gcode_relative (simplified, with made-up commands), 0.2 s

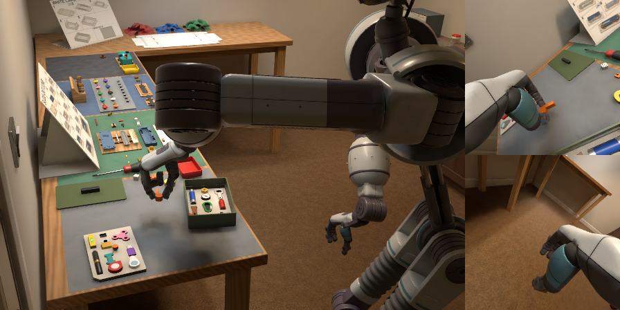R 75 -415 515, 0 -1 -100, 50 -86 1, 60, tips 21 18 153, 30 98 155, 6 98 154. L 659 -20 934, 2 1 -100, -97 -25 -2, 6, tips 21 -39 153, 24 -75 155, 9 -55 79. Base. Camera 362 1173 1676, 7 -89 -45, -100 -9 2

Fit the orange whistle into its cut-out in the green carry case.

T1 G91 G1 X0.0 Y0.0 Z0.0 A0.0 B0.0 C0.0 S60.0
T2 G91 G1 X-51.2 Y-2.3 Z0.1 A0.1 B0.3 C1.9 S0.0
